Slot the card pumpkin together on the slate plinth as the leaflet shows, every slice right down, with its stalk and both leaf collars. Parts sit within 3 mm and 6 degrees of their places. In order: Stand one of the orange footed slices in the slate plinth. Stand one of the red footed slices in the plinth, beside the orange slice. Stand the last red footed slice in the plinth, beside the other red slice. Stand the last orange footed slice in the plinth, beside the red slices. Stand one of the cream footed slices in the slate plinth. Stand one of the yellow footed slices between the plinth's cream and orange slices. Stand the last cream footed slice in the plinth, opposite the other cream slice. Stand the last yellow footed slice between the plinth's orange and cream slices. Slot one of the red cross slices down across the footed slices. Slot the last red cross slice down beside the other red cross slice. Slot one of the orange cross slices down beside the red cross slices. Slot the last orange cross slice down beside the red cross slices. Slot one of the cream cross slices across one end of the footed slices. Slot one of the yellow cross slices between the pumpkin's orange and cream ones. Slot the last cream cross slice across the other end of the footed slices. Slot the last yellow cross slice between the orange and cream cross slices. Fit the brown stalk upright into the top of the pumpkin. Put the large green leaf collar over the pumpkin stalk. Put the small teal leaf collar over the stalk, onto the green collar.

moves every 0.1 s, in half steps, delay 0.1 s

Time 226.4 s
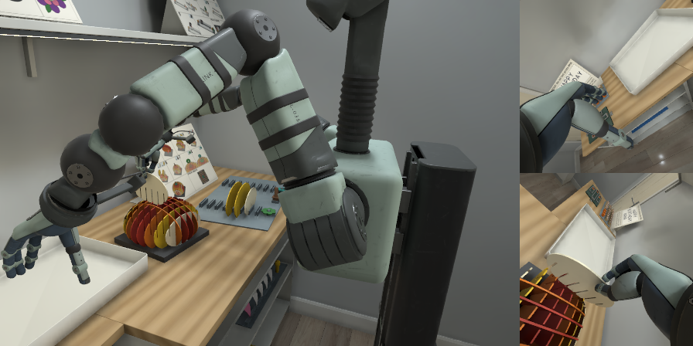C518 R414593505488599505437497422000t513534604i514545605m505538553r492537547e494532503 L427577362500600500596500473081t513510603i518411604m503411605r489410602e495497389

R492534485
R504522497
hold
hold
Rt502508497i500493498
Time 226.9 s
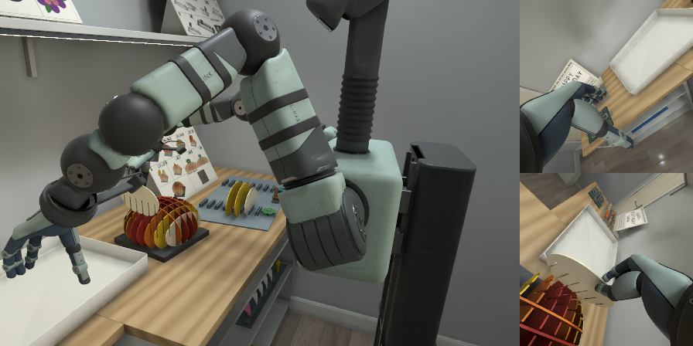C518 R411598502488599505439496421000t513534604i514545605m505538553r492537547e492535503 L428577362500600500596500473081t513510603i518411604m503411605r489410602e495497389

hold
hold
R504510500496492503500
R505520503494486504500
R504520504495490502500
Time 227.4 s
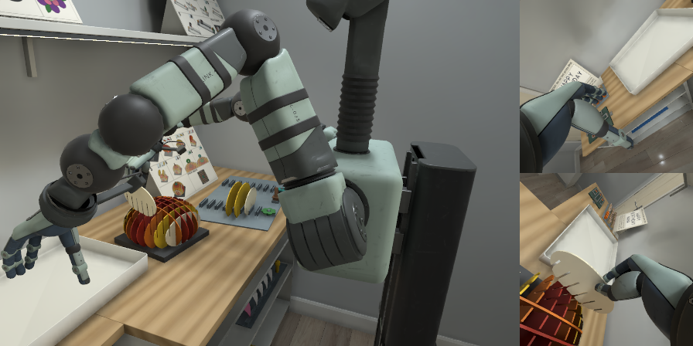C518 R411600502487599503442494419000t514535604i514546606m505538553r492537547e492540505 L428577362500600500596500473081t513510603i518411604m503411605r489410602e495497389

R503516504497496501500
R504516497
R506520496
R504522496
R504526497t501507498i501491497
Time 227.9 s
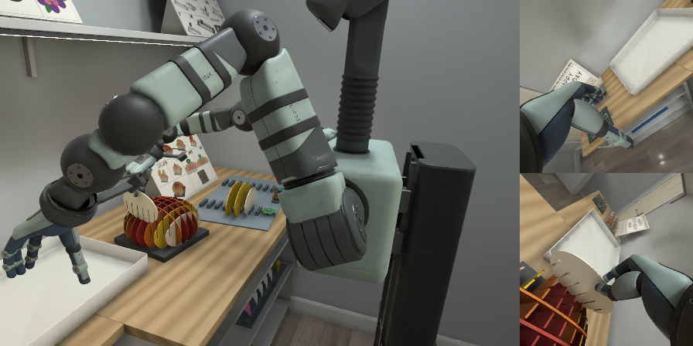C518 R411605503486599500444492417000t514535604i514546606m505538553r492537547e491544507 L428577362500600500596500473081t513510603i518411604m503411605r489410602e495497389

R503528499
R503526499
R503518499
R505512498
hold
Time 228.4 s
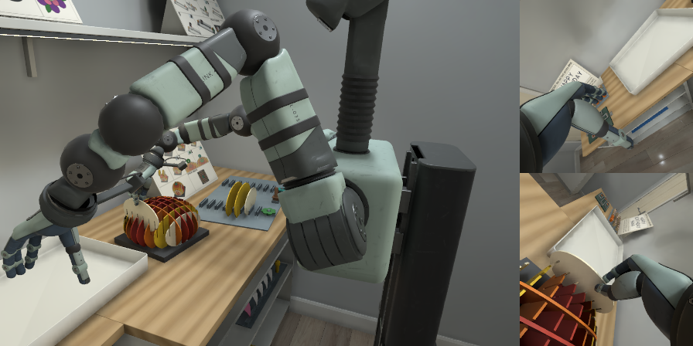C518 R411612503486599500444492417000t513534604i514545606m505538553r492537547e490547507 L427577362500600500596499473081t513510603i518411604m503411605r489410602e495497389

R504500497
hold
hold
R504498497499498502500
R505498498496490503500
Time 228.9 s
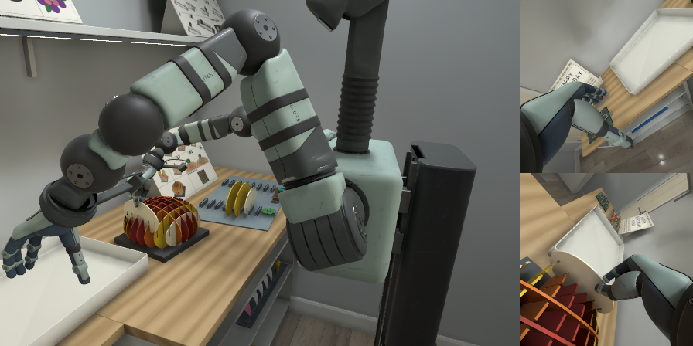C518 R411613503486599500444492417000t513534604i514545606m505538553r492537547e490548507 L427577362500600500596500473081t513510603i518411604m503411605r489410602e495497389

R506500501493484505500
R505504503494488504500
R505508503
R505508498
R504508496
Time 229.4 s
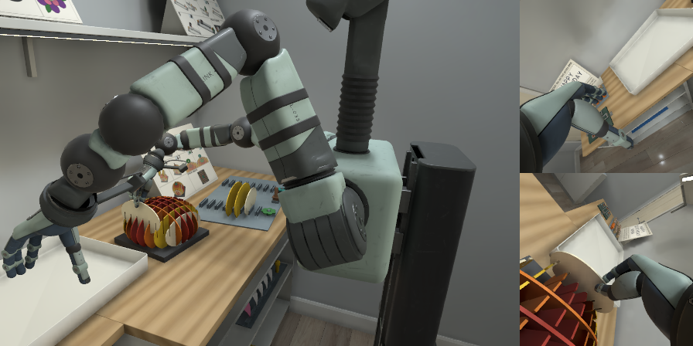C518 R411614503484599495452488413000t513534604i514545606m505538553r492537547e491557510 L427577362500600500596499473081t513510603i518411604m503411605r489410602e495497389

R504510496
R504510497
R504510497
R505510498
R506510496
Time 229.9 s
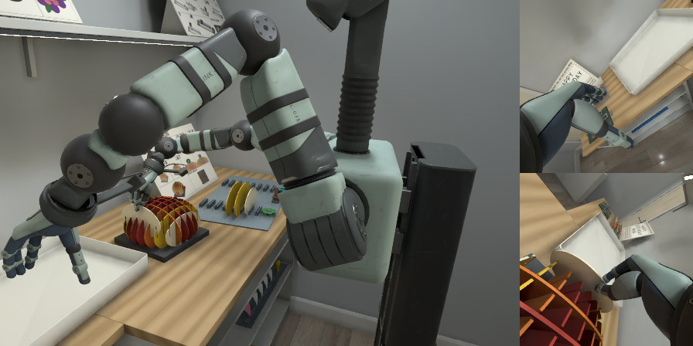C518 R411617503484599495452488413000t513534604i514545606m505538553r492537547e491558510 L428577362500600500596500473081t513510603i518411604m503411605r489410602e495497389

R506508496
R504508496
R504510497
R504510497
R505510498
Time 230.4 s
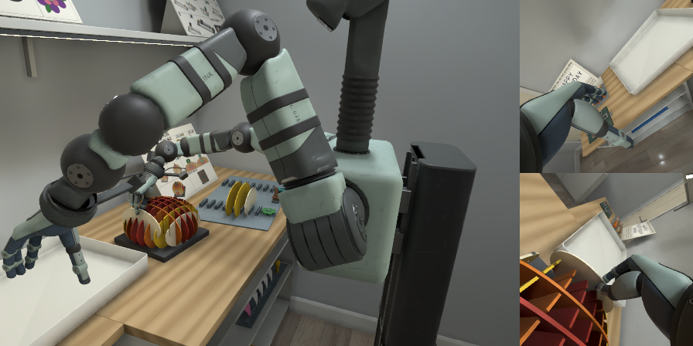C518 R411620503484599495452488413000t513534604i514545606m505538553r492537547e491561510 L428577362500600500596500473081t513510603i518411604m503411605r489410602e495497389

R505508498
R505508498
R504508497
R504510497
R504510497
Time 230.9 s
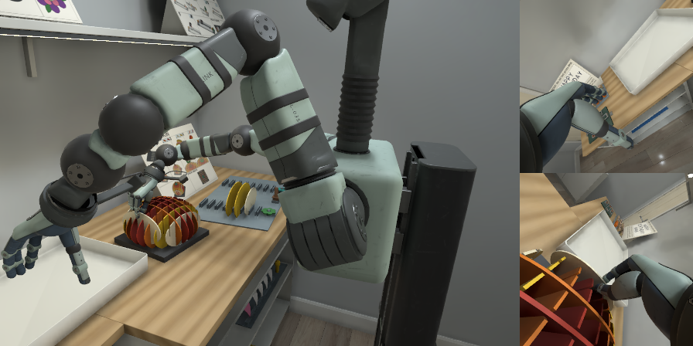C518 R411623503484599495452488413000t513534604i514545606m505538553r492537547e491563510 L428577362500600500596500473081t513510603i518411604m503411605r489410602e495497389

R505510498
R505508498
R505508498
R505506498
Rt500508497
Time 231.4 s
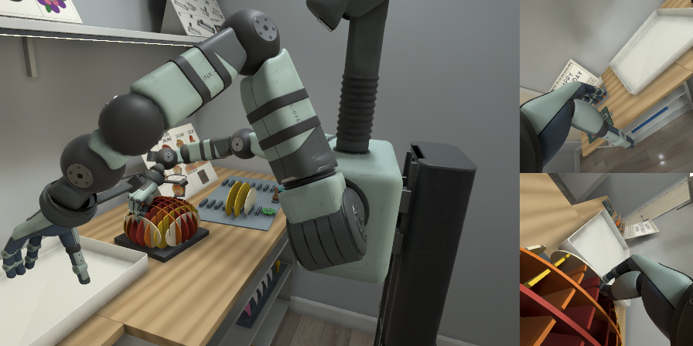C518 R411626503484599495452488413000t513534604i514545606m505538553r492537547e491565510 L428577362500600500596500473081t513510603i518411604m503411605r489410602e495497389

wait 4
R505500498
hold
hold
Rt500505498i501495498
R505498498t500501500i500499500
Rt500499500i500501500
hold
Rt500499500
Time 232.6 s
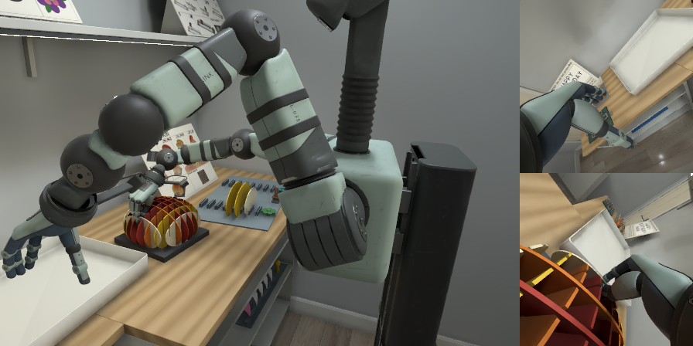C518 R411626503484599495452488413000t513534604i513548606m505538553r492537547e491565510 L428577362500600500596499473081t513510603i518411604m503411605r489410602e495497389

Rt500498500i500501500
Rt500496500i499504500
Rt500493500i499505499m500499503r500499503
Rt500495500r500498505
Ri500502499m500499507r500498506
R504494496r500499505
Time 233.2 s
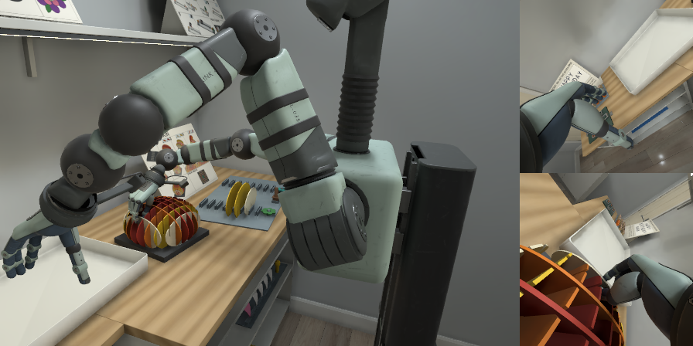C518 R412626503484599495452488413004t513528604i513552605m505536556r492535551e491565510 L428577362500600500596500473081t513510603i518411604m503411605r489410602e495497389

R504474497m500500503r500499504
R505454498m500500502
R506438496i500499501m500500502e500466500
R509432500
R522436515500504500500m500500502
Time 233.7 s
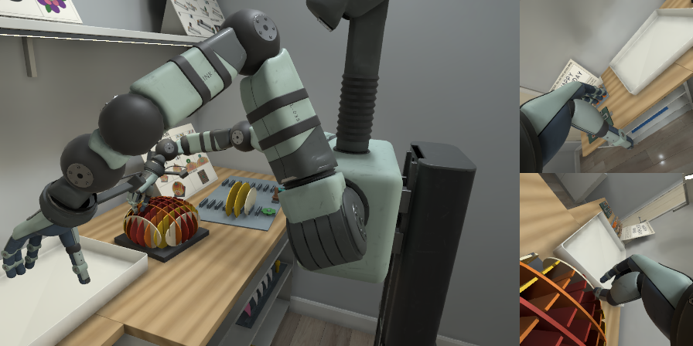C518 R412614503484599495452488413004t513527604i513552606m505536561r492534555e491557510 L428577362500600500596500473081t513510603i518411604m503411605r489410602e495497389

R539448537500508500500
R559468561500514500500
R573488579503520499500
R578498586503524499500
R576500585503524499500
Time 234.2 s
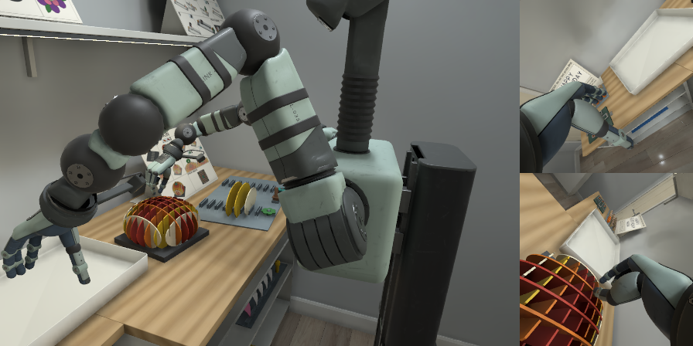C518 R424607518483599498441489420004t513527604i513551606m505536562r492534555e496540512 L428577362500600500596500473081t513510603i518411604m503411605r489410602e495497389

R576500585503526499500
R576498585504528497500
R575498587504530497500
R574498586504532497500
R574500584504534497500
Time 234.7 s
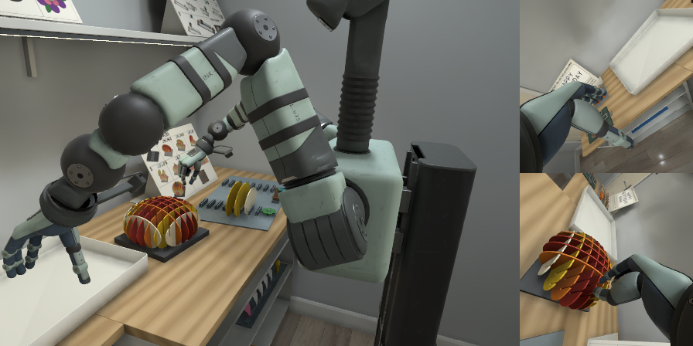C518 R446607544485599506421492440004t513527604i513551606m505536562r492534555e507528518 L428577362500600500596500473081t513510603i518411604m503411605r489410602e494497389

R574500584504538497500
R574498586504542497500
R574498586503548495500
R574498584503552495500
R573498583503556495500
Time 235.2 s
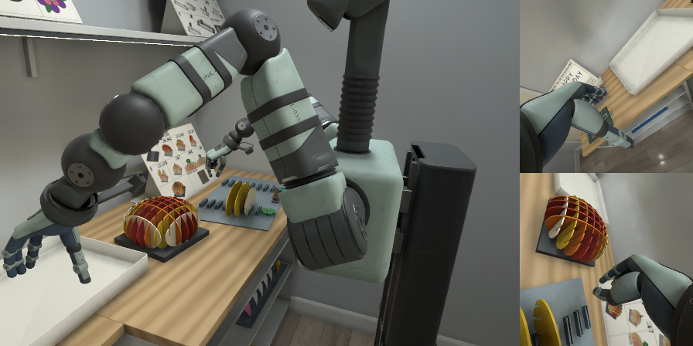C518 R465607568492599513403496476004t513527604i513551606m505536562r492534555e516523523 L428577362500600500596500473081t513510603i518411604m503411605r489410602e494497389

R569502581504562493500
R563508576504562493500
R548530555503550495500
R531552536502534496500
R514558516501518498500
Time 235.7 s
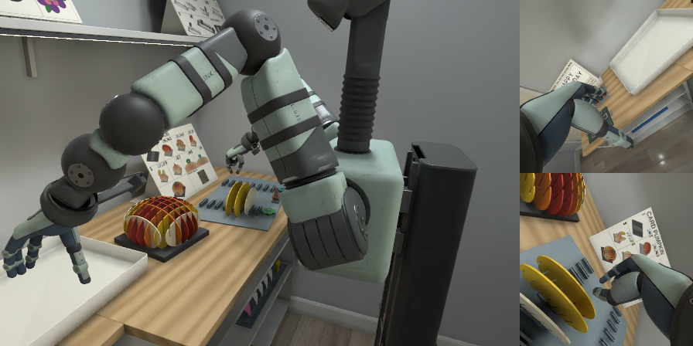C518 R479612584503599515402500521004t513527604i513551606m505536562r492534555e518522523 L428577362500600500596500473081t513510603i518411604m503411605r489410602e494497389

R504546504
R502524496
hold
hold
hold
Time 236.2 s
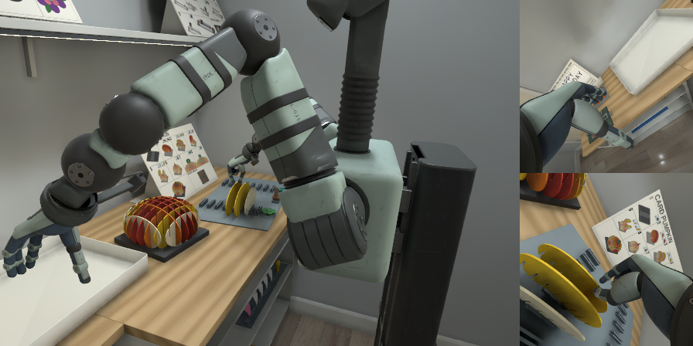C518 R480620586505599515403501526004t513527604i513551606m505536562r492534555e517527526 L428577362500600500596500473081t513510603i518411604m503411605r489410602e494497389

R501498498
hold
R501504498
R496514498
R496522500503500499500i500498499
R498524499t500503499i501494498m500501499
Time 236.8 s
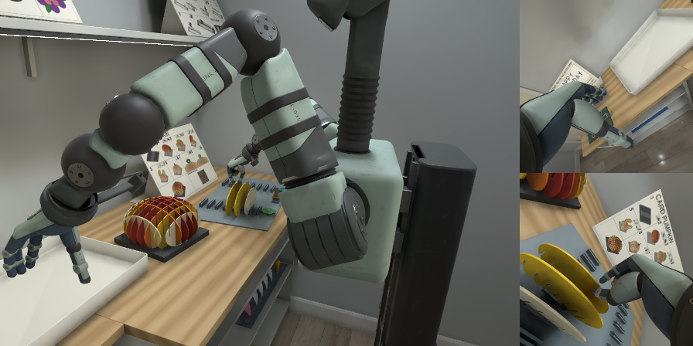C518 R480623586505599516403501525004t513527604i513551606m505536562r492534555e516530527 L428577362500600500596500473081t513510603i518411604m503411605r489410602e494497389

R501516498t500500501i500499500m500501500
R502506496t500501500i500499500
Rt500504499i500497499m500500499r500500499
R502498496t500501500i500501500m500499500r500500501
Rt500502501i500499501
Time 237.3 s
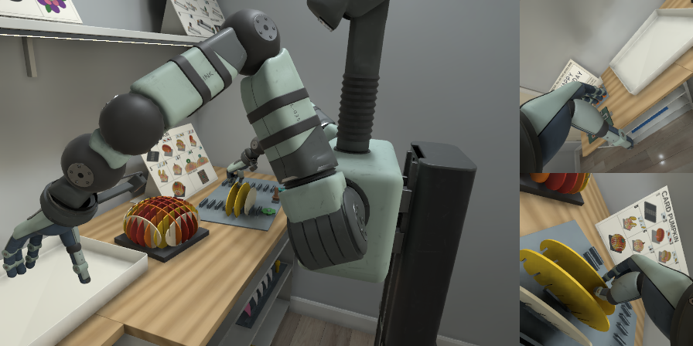C518 R479626586505599516403501525001t513529604i513548605m505537562r492534555e515531527 L428577362500600499596499473081t513510603i518411604m503411605r489410602e494497389

Rt500502501i500499501m500500501r500500501
Rt500504500i500496500
Rt500506500i501495500
Rt500503499i501498499
Rt500506498i501494498m500500498r500500498
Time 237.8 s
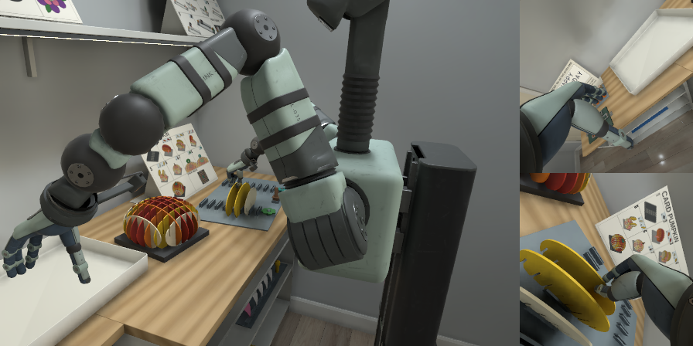C518 R479626586505599516403501525000t513533605i514546606m505537563r492534556e515531527 L428577362500600500596500473081t513510603i518411604m503411605r489410602e494497389

Rt500508497i501491496m500500497
Ri501493497r500500497
Rt501513496i501492497m500500497
Ri501493497m500500497r500500498
Rr500500498
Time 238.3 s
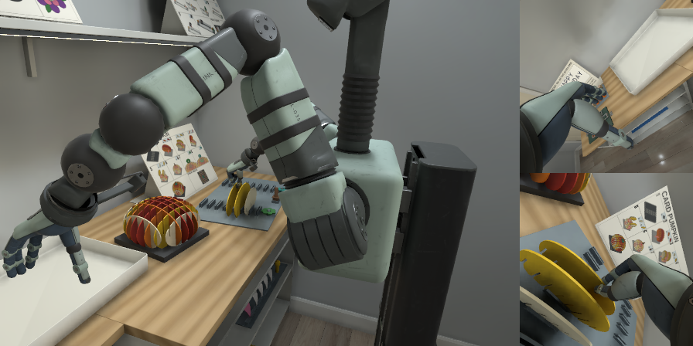C518 R479626586505599516403501525000t513532605i514542605m505537559r492534553e515531527 L428577362500600500596499473081t513510603i518411604m503411605r489410602e494497389

R499498497m500500497r500500498
hold
Rm500500497r500500498
hold
hold
R500476496m500501498r500501498
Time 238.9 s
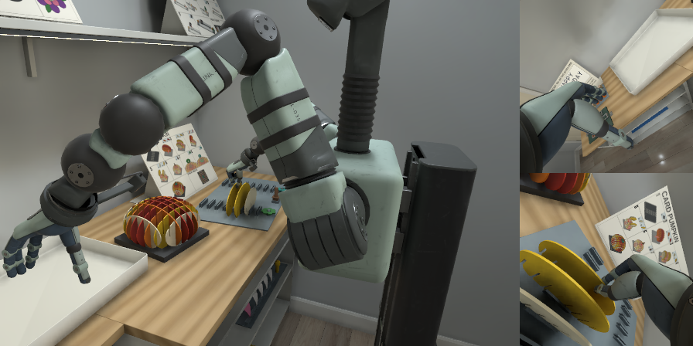C518 R479626586505598517403501525000t513532605i514542605m505537554r492534549e515531527 L428577362500600499596500473081t513510603i518411604m503411605r489410602e494497389

R499454488
R493436465
R488430443
R484428429t502513496r500501499
R482430424
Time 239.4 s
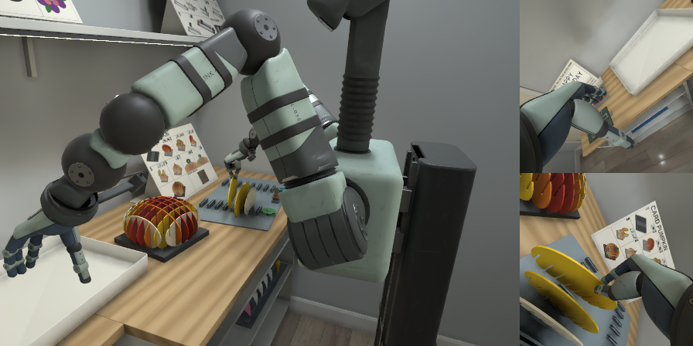C518 R477611576505598517403500525000t512532605i514542605m505538552r492535547e514518516 L428577362500600500596500473081t513510603i518411604m503411605r489410602e494497389

R483432422
R485432423
R485432423
R484434425
R486444435
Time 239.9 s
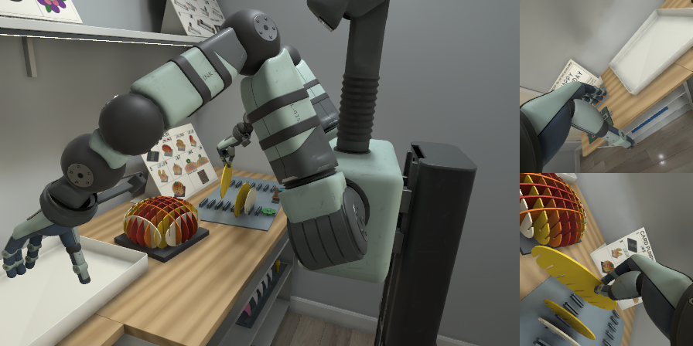C518 R472593556505598517403500526000t512532605i514542605m505538552r492536547e514503495 L428577362500600499596499473081t513510603i518411604m503411605r489410602e494497389

R489458450
R495476473
hold
Rt503513496i501494498r500501500
hold
